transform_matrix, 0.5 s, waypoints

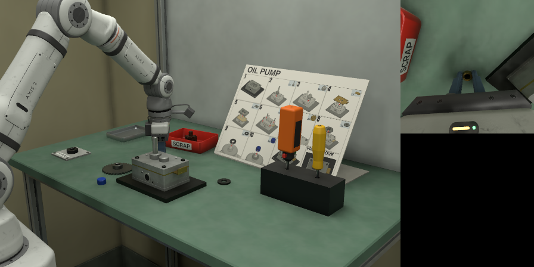R 612 124 13, 0 0 -100, -65 -76 0, 22. Camera -182 -963 491, 63 72 -29, 75 -66 -2
matrix: 0.761 -0.649 0.005 0.612 -0.649 -0.761 0.002 0.124 0.002 -0.005 -1.000 0.013; gripper: 0.022

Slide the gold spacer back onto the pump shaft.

matrix: 0.761 -0.649 0.007 0.609 -0.649 -0.761 0.003 0.121 0.003 -0.007 -1.000 0.031; gripper: 0.000
